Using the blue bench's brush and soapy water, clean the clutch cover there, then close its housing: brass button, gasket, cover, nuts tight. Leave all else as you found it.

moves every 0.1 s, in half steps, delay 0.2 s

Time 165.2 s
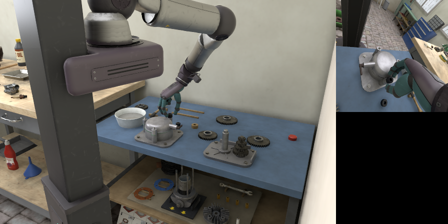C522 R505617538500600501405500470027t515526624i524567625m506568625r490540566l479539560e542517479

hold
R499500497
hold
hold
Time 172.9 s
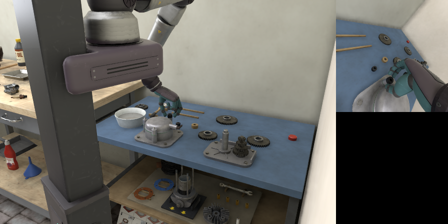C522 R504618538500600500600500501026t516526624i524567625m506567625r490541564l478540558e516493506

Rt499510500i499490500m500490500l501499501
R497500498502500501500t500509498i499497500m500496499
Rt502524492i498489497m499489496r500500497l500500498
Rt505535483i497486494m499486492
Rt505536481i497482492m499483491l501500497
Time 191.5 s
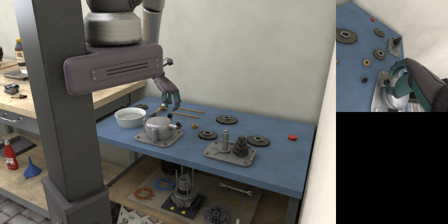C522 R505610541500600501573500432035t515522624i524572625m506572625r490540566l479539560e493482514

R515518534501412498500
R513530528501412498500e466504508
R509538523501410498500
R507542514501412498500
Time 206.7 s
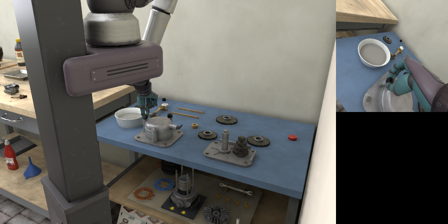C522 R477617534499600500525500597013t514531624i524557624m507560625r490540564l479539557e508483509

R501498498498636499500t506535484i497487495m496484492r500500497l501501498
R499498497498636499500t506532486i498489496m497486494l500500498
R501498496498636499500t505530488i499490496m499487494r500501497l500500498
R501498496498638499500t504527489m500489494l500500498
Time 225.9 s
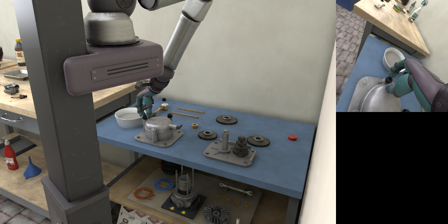C522 R478616534500600500434500575028t514525624i524568626m507568625r490540566l478539560e535488490

R499500497500504500500t501510500
R498502499500510500500t500505500i500494500m500495500
R497502498500520500500t500504500i500499499m500495500
R499502497500532500500t500501499i500498499m500498500
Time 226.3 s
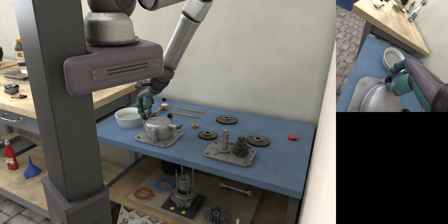C522 R478616534500600500435500576020t515529624i524564626m507564625r490540566l478539560e535489490

R498502496500556500500t502516495i499492497m499495497r500500499l501500499
R498500499500582500500t504531487i498485495m499488494r500500497l501500497e417482562
R498500499500606500500t507542479i497479492m499482490
R500498500501624498500t508541478r500500497
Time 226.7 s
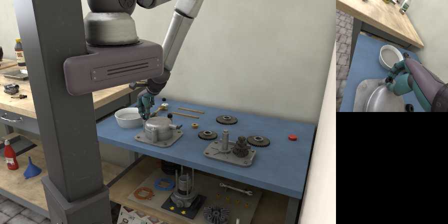C522 R477617534499600499449500586016t514531624i524562625m507562625r490540566l479539559e528485496

R500498500499634497500i496483493r500500497l501500498
R500498500499638497500t510538481i495487494l501501498e427530544
R501498498499638497500t512534484i495489495m497485492r500500497l500500498
R501498498499638497500t513531487i497490496m497487494r500500497l500500498
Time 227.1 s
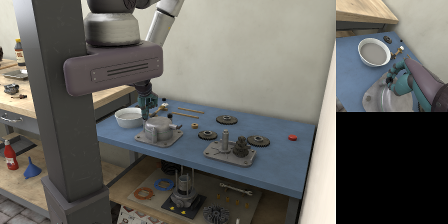C522 R477617534498600500514500599012t510533624i526557624m509561624r490540563l479539556e513485506

R501498498498638499500t512529489i498490497m497488495l500500498e476556515
R500498500500640500500t510527489m498489495r500501497l500501498
R500498500500640500500t508526490i498490497m499490496l500501498
R502500501500640500500t506524491m499492496
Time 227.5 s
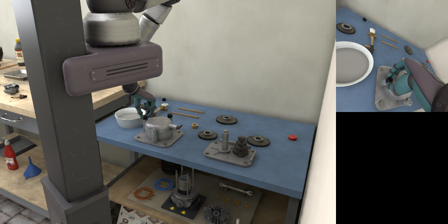C522 R477617534500600500587500550014t514532624i524560625m506560624r490540559l479540553e505493511

R502500501499640502500r500501499l500501499
R503500502499640502500l500501499
R503500502499640502500t505525490i497489496r500501499
R503500502500638500500t505526489i497488495m500492496r499501499
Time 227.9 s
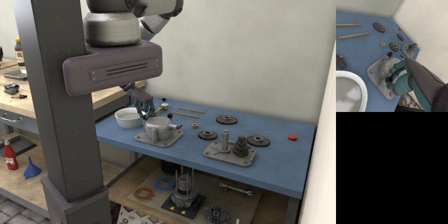C522 R477617534500600500596500470013t516532624i524560625m505560624r490541557l478541552e505503511

R504498501500638500500t505527489m500491496
R504498501500640500500t505528488i498486495m500490496r499502499
R506500499500640500500t506531487i498485495m500489495
R506500499500640500500t506531486i497484494m500488494
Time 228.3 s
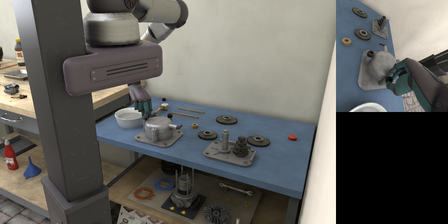C522 R477617534500600500544500410013t516532624i524561625m505560624r490542556l478542551e509511508

R507500497502640501500i497485494e586536433
R507500497502638501500t505530487
R505498496502620501500t505529488m500489495
R505498496500596500500
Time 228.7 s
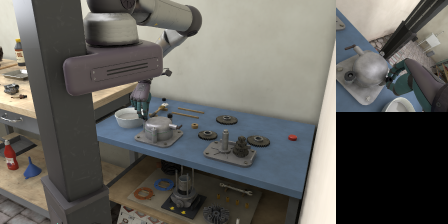C522 R477617534500600500465500406013t515533624i524561625m505560624r489543556l478542551e520517501

R504498498500562500500
Ri497487495m500489495
hold
hold
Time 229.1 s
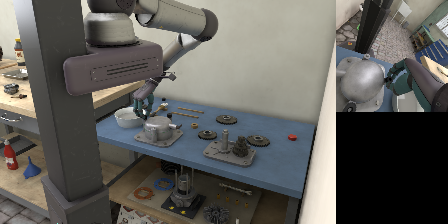C522 R477617534500600500424500435013t514533624i524560625m505560624r489543556l478542551e532520489

hold
R502498497500496500500t503516495i499492498m500494498
R502498497500490500500t500501500i500499500m500499500
R502500497501480498500t500498500i500502500m500502500
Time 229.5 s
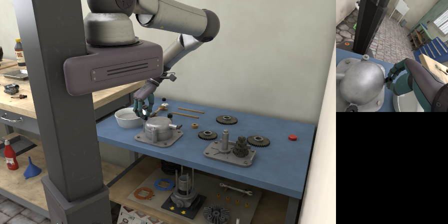C522 R477617534500600500421499438013t515533624i523561625m505561625r489543556l478542551e533520488

R504500498503466499500t500497500i500504500m500504500
R503498499503442499500t500494500i500506500m500507500r500499502l500499501
R500498500502416501500t501494500m501507500r500498504l500499504
R499496502500392500500t500496500r501497505l500499503
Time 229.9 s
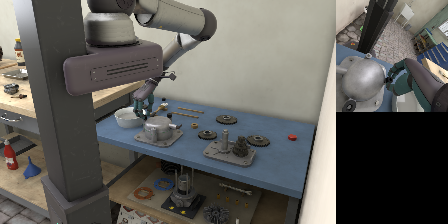C522 R478617534500600500428500431019t514530624i523563625m505563625r489543556l478542551e531520490

R498496499500378500500t500499500m501501500r500499506l501499505
R498496499501370498500t500501500
R499496497501366498500r500500504l500500503
R499494497501364498500m500499500l500500502
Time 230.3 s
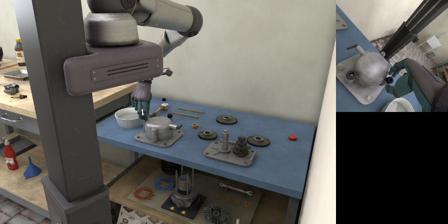C522 R478617534499600500477500403029t515525624i523568626m506569625r490540561l478540555e521518500

R499496497499364497500r500500502
R498498499501366498500r500500502
R498498499501366498500l501500501
R498498496500366500500
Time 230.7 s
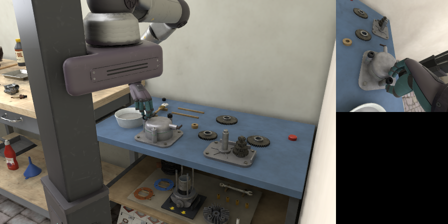C522 R478616534500600500562500422028t515526624i523568626m506568625r490541565l478540558e510511508

R498498496498366499500e486446510
R498498496500366500500l500499501
R498498496501366498500
R501496496501366498500
